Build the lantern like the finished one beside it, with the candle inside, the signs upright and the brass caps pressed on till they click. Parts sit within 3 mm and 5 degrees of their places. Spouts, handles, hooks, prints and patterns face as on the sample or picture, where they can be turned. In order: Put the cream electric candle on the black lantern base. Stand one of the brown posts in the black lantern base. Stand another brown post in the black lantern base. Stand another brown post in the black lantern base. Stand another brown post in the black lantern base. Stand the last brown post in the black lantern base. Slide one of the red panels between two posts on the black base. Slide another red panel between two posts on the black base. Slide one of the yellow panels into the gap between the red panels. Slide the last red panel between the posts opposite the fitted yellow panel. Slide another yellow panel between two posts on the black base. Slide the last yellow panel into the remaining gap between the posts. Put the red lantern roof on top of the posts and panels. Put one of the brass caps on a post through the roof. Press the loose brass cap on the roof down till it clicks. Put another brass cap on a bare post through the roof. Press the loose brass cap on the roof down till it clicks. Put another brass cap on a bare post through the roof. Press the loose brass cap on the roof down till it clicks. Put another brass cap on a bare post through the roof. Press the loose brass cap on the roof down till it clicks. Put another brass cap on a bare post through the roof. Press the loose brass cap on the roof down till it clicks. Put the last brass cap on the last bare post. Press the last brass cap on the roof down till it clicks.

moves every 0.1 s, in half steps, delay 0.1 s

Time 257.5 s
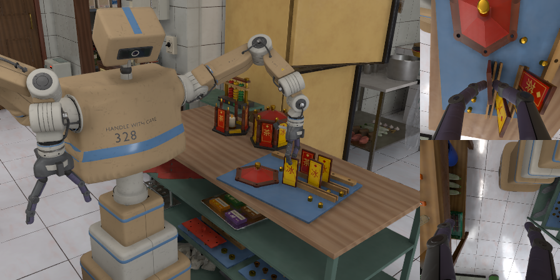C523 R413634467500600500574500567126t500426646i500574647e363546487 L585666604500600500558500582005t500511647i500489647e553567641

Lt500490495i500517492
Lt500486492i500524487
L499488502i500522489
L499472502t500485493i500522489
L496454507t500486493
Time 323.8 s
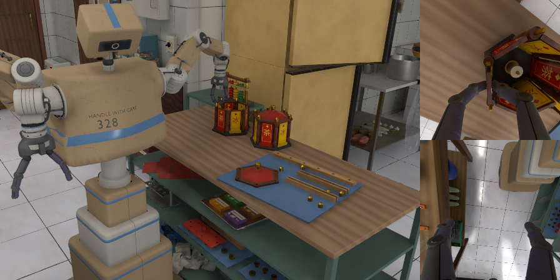C523 R392634496500600500574500567126t500426646i500574647e343546516 L520660768499600501594501466002t500509645i500490646e491573719

L498502499
L498504499
L498504499
L498508499
L497512501
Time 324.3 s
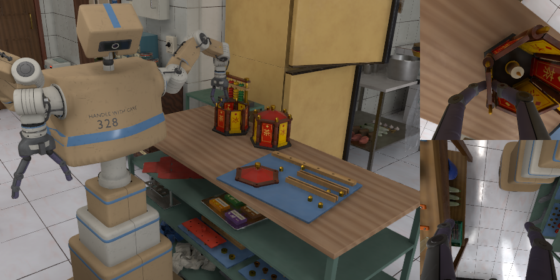C523 R392634496500600500574500567126t500426646i500574647e343546516 L520662768499600501594501466002t500509645i500490646e491574719

L497512501
L498510499
L498506499
hold
hold
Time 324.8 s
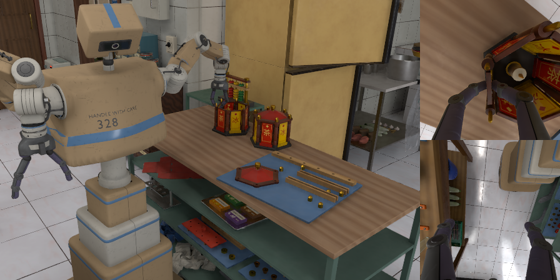C523 R392634496500600500574500567126t500426646i500574647e343546516 L520665768499600501594501466002t500509645i500490646e491576720

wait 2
Lt500493497i500511495
Lt500499500i500501500
Lt500502500i500498500
Lt500504500i500496500
Lt500512500i500490500
Lt500514500i500487500
Lt500510500i500491500
Li500496500
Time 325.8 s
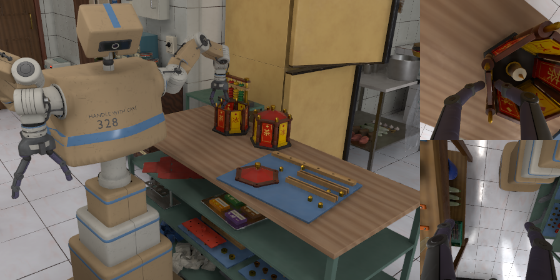C523 R393634496500600500574500567126t500426646i500574647e343546516 L520665768499600501594501466021t500519646i500481646e491576720

hold
hold
hold
Li500500501
hold
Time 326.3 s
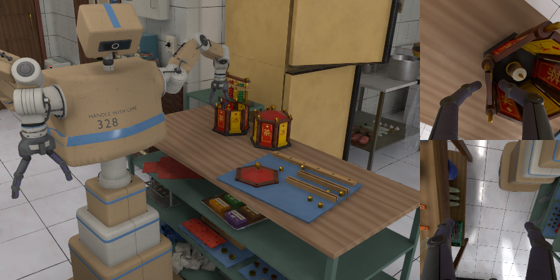C523 R393634496500600500574500567126t500426646i500574647e343546516 L520665768499600501594501466030t500524646i500477646e491576720

hold
L496486499
L496470499
L502458497500494500500
L512454493498484499500
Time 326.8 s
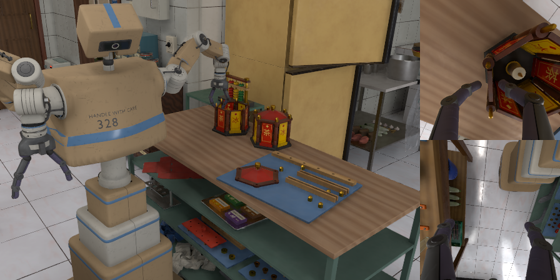C523 R393634496500600500574500567126t500426646i500574647e343546516 L520663768499600501594501466030t500524646i500477647e491574719

L517462489498474499500
L523476487500466500500
L527484484500462500500
L527488484500462500500
L524486485500460500500
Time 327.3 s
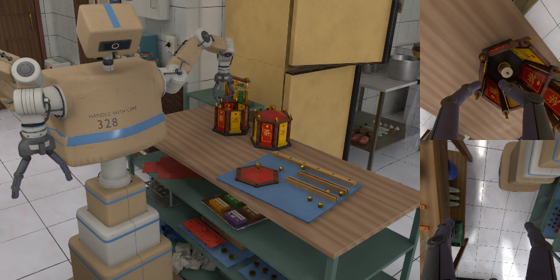C523 R393634496500600500574500567126t500426646i500574647e343546516 L526655765499600500600501491030t500524646i500477647e495572717

L523486484498460499500
L521486480498460499500
L518486481500462500500
L513486480500460500500
L509486479500462500500
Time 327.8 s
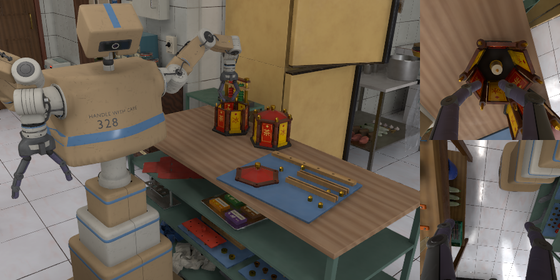C523 R393634496500600500574500567126t500426646i500574647e343546516 L532652761499600500596501528030t500524646i500477647e499572715

L504486476500462500500
L501486474498462499500
L498486474498460499500e480486501
L494488472500460500500e476480501
L490486472500462500500e471480500
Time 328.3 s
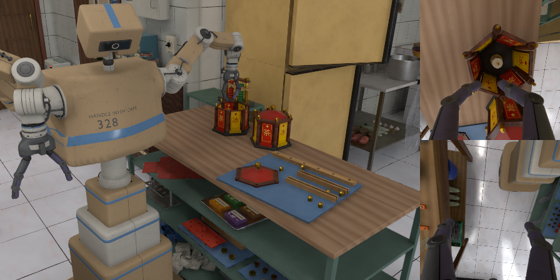C523 R393634496500600500574500567126t500426646i500574647e343546516 L534649754500600500579500561030t500524646i500477647e496569715

L487486472500462500500e468482501
L486486471500462500500e471480500
R497498501 L487486469498460499500e469480499
L487490469498462499500e473488501
L486496471498464499500e473494504
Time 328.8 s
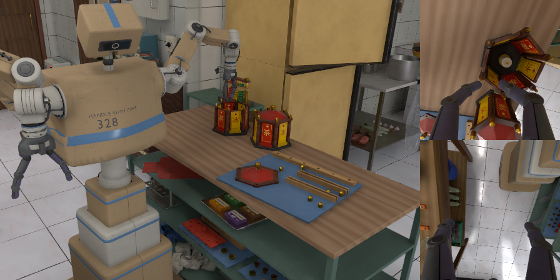C523 R393634496500600500574500567126t500426646i500574647e343546516 L532646747500600500553500585030t500524646i500477647e487564715

L489506481500474500500e482498502
L493518488500486500500e493504503
L496520495498494499500e499508504
L498510499
L497500501500500500500
